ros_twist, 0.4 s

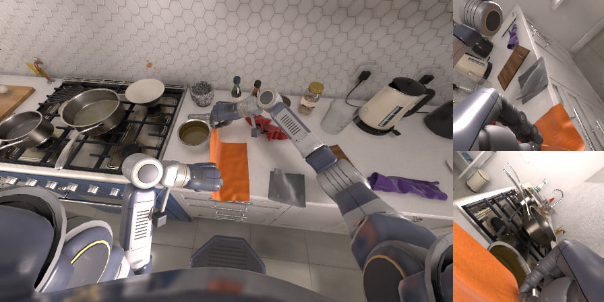R 544 95 576, 17 37 -91, -11 93 36, 0, tips 14 43 122, 17 52 124, 6 45 63, -10 43 56, -22 42 51. L 296 72 573, 25 -7 -97, -10 99 -10, 0, tips 15 -41 125, 24 -49 125, 8 -49 126, -10 -43 56, -22 -42 51. Base. Head 6 57. Camera 103 7 1095, 54 5 -84, 10 -100 0

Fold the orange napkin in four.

right_twist: {linear: {x: 0.003, y: -0.034, z: -0.054}, angular: {x: 0.18, y: 0.03, z: 0.00}}
right_gripper: {position: 0.000}
right_thumb: {thumb_x: 0.000, thumb_y: 0.000, thumb_z: 0.000}
right_index: {index_x: 0.000, index_y: 0.000, index_z: 0.000}
right_middle: {middle_x: 0.000, middle_y: 0.000, middle_z: 0.000}
right_ring: {ring_x: 0.000, ring_y: 0.000, ring_z: 0.000}
right_little: {little_x: 0.000, little_y: 0.000, little_z: 0.000}
left_twist: {linear: {x: 0.005, y: -0.034, z: -0.053}, angular: {x: 0.26, y: 0.02, z: 0.00}}
left_gripper: {position: 0.000}
left_thumb: {thumb_x: 0.000, thumb_y: 0.000, thumb_z: 0.000}
left_index: {index_x: 0.000, index_y: 0.000, index_z: 0.000}
left_middle: {middle_x: 0.000, middle_y: 0.000, middle_z: 0.000}
left_ring: {ring_x: 0.000, ring_y: 0.000, ring_z: 0.000}
left_little: {little_x: 0.000, little_y: 0.000, little_z: 0.000}
cmd_vel: {linear: {x: 0.000, y: 0.000}, angular: {z: 0.000}}
head: {pan: 0.00, tilt: 0.00}
